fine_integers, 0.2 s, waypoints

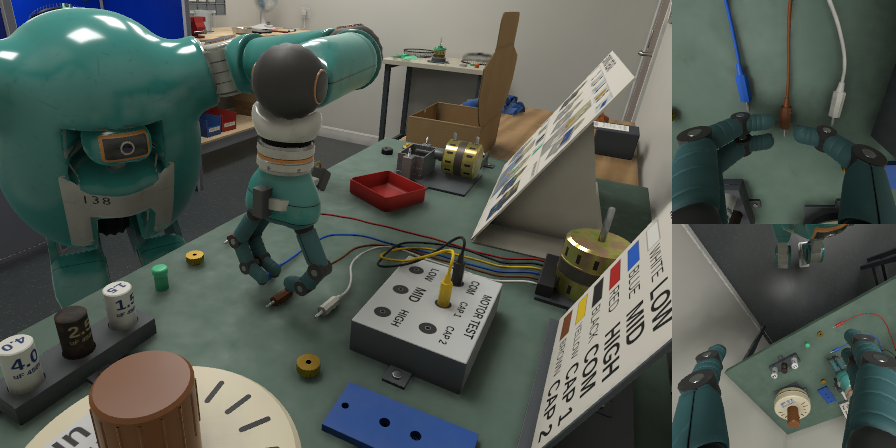R 355 -110 333, 0 0 -100, 0 100 0, 126, tips 0 -75 146, 12 74 147, -12 74 147. L 607 93 25, -1 -5 -100, 92 39 -3, 18, tips 0 18 129, 12 -17 130, -12 -17 130. Base. Camera 1033 -115 338, -75 50 -44, 53 84 5
35511,-10950,33269,8,31414,-2,12610,0,-7488,14559,1151,7363,14674,-1151,7363,14674,60679,9300,2470,17247,26023,-731,1825,0,1801,12893,1151,-1741,13043,-1152,-1727,13035,0,0,0

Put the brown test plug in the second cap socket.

35532,-10969,33261,8,31416,2,12610,0,-7487,14559,1151,7360,14675,-1151,7361,14675,60804,9120,1070,17280,26050,-722,1846,0,1880,12933,1151,-1792,13074,-1152,-1717,13043,3,-3,0
